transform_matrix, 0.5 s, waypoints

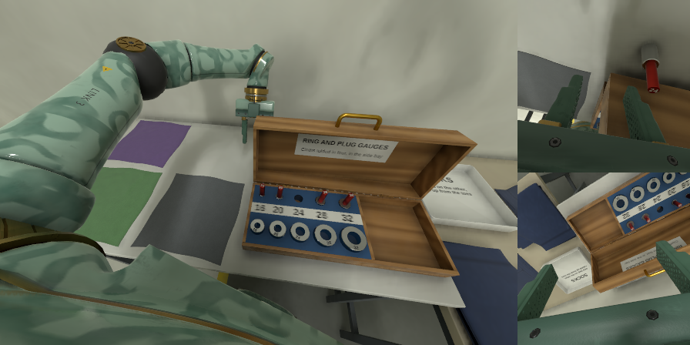R 295 -199 500, 12 1 -99, 0 100 1, 110. L 533 210 110, -42 -10 -90, 27 -96 -1, 46. Base. Head 23 52. Camera 145 29 482, 57 24 -78, 39 -92 0
right matrix: -0.992 -0.001 0.123 0.295 0.000 1.000 0.005 -0.199 -0.123 0.005 -0.992 0.500; gripper: 0.110
left matrix: 0.865 0.269 -0.424 0.533 0.248 -0.963 -0.104 0.210 -0.436 -0.015 -0.900 0.110; gripper: 0.046
base: 0.000 0.000 0.000
head: 0.398 0.901

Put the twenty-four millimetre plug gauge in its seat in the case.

right matrix: -0.992 -0.001 0.123 0.295 0.000 1.000 0.006 -0.199 -0.123 0.006 -0.992 0.500
left matrix: 0.866 0.269 -0.421 0.546 0.247 -0.963 -0.106 0.151 -0.434 -0.012 -0.901 0.106
head: 0.397 0.903
